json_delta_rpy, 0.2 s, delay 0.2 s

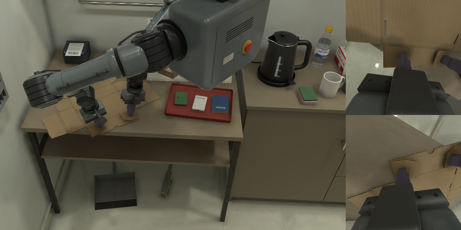R 351 94 21, 5 21 -98, 26 94 21, 0. L 392 238 24, 11 -25 -96, -29 -93 21, 0. Base. Camera -660 889 1202, 50 -53 -68, -72 -70 2

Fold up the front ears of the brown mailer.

{"right": {"position": {"x": 6.6, "y": -14.3, "z": 35.8}, "rotation": {"roll": -2.0, "pitch": 0.4, "yaw": 0.0}}, "left": {"position": {"x": 13.5, "y": 9.1, "z": 36.0}, "rotation": {"roll": 2.3, "pitch": -0.7, "yaw": 0.4}, "grip": 0.01}}
